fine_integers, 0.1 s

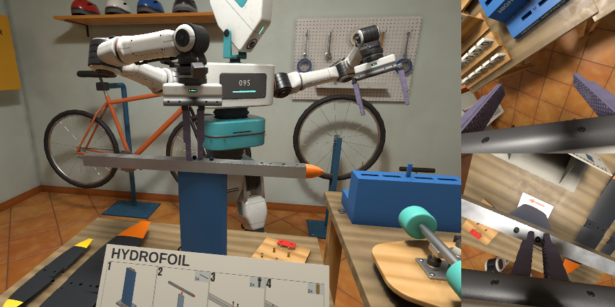R 483 -327 401, 0 0 -100, -35 -94 0, 16. L 458 392 480, 34 8 -94, -80 -50 -33, 128. Base. Camera 1102 -547 588, -86 44 -27, 46 89 1
48302,-32701,40102,30863,-5603,14,1572,45771,39221,47996,-25036,14192,-3824,12800,0,0,0

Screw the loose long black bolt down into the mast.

48299,-32702,40102,31266,2576,33,1572,45757,39234,48035,-25033,14193,-3832,12800,13,-3,1
